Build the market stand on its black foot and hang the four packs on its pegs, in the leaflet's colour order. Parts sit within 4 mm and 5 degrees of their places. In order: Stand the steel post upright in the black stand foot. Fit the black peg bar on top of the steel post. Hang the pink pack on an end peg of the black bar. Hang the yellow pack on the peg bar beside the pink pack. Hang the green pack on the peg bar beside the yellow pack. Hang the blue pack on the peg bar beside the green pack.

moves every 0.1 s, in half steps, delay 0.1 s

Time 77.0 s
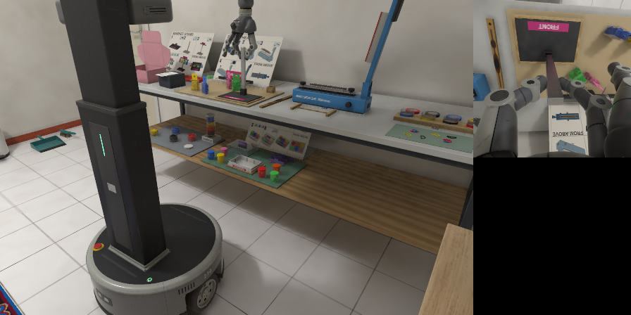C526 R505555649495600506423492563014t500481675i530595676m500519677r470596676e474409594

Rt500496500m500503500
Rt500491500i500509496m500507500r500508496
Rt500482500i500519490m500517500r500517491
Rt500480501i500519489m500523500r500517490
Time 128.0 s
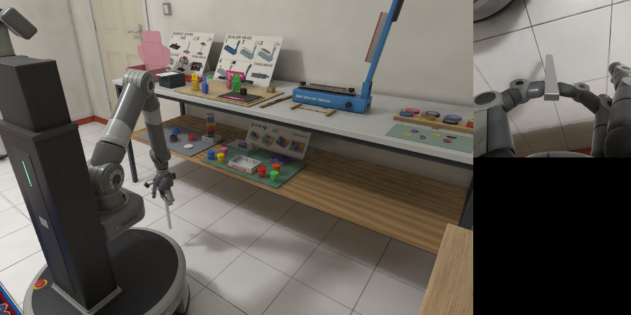C526 R403728599499600503442497582013t500479657i530596676m500516659r470595676e401567561

R570428488499490503500
R573430490499490503500
R575432489498490501500
R572430488498490501500
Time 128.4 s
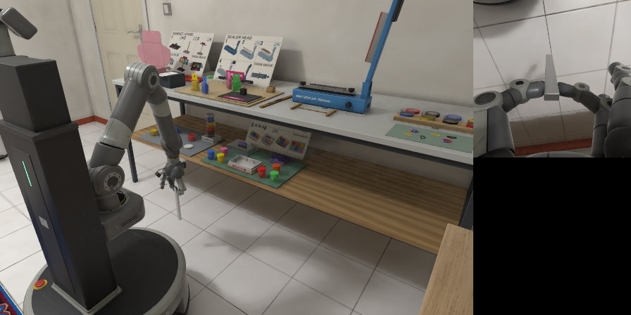C526 R420710596498600503436496576013t500479657i530596676m500516659r470595676e410556541

R572430488500490500500
R572432488500492500500
R575432489500492500500
R574432487498490501500
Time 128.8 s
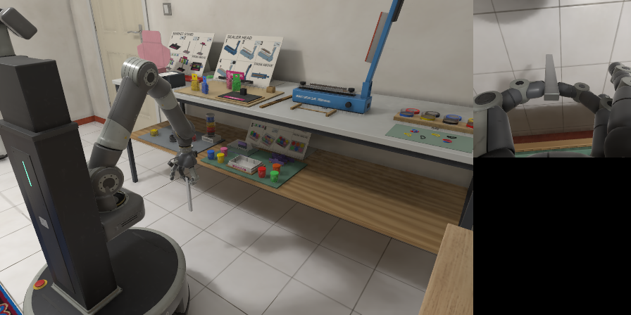C526 R435696594498600503431496572013t500479657i530596676m500516659r470595676e411553532

R572432486498490501500
R569434489500492500500
R560440490499492498500
R550452492497494499500
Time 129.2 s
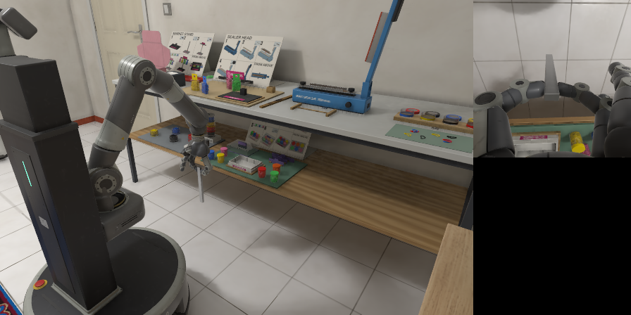C526 R450681591497600503426496567013t500479657i530596676m500516659r470595676e411550524

R537466495498496501500
R524478495500496500500
R512490498
hold
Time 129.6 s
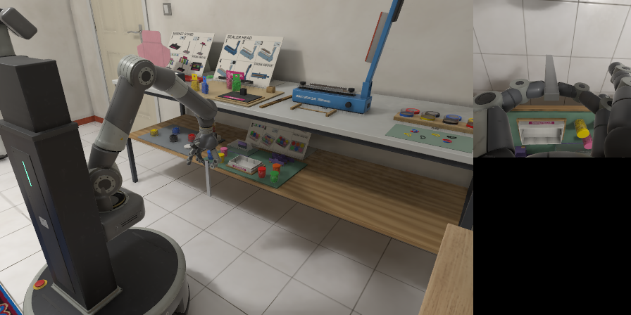C526 R459673590497600502423496563013t500479657i530596676m500516659r470595676e411550522

hold
hold
R500498500
R500496500
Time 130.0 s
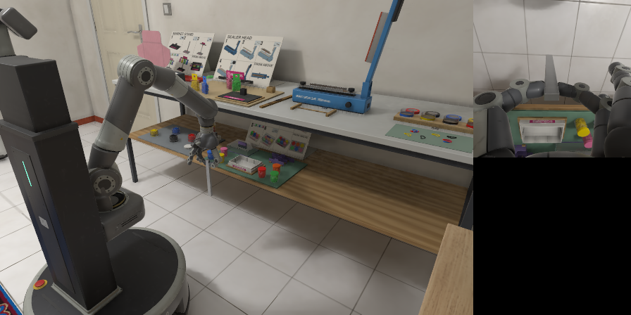C526 R460673590497600502423497563013t500479657i530596676m500516659r470595676e412550522

R500490500e497490503
R500484500e499482503
R500476500e501476502
R500472500e501472502
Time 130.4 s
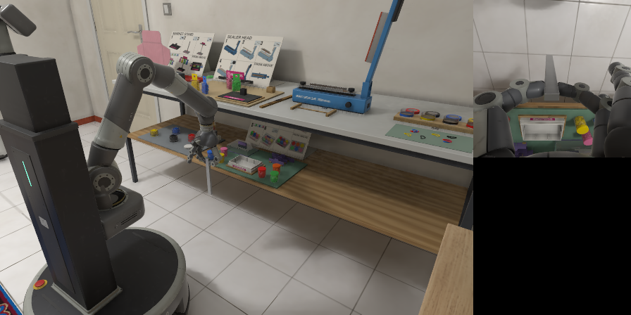C526 R460670590497600502423497563013t500479657i530596676m500516659r470595676e411547522

R500464500e500466500
R500460500e500462500
R500454500e497458499
R500450500e495456498
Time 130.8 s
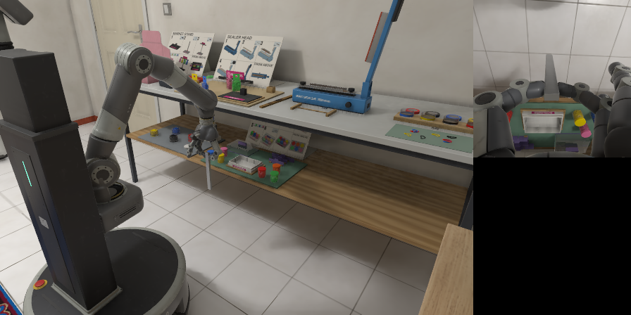C526 R460660590497600502423497563013t500479657i530596676m500516659r470595676e411538522

R500452500e497458499
R500456500i500499500m500479488e500460500
R500460500e500460500
R500462500e501460502
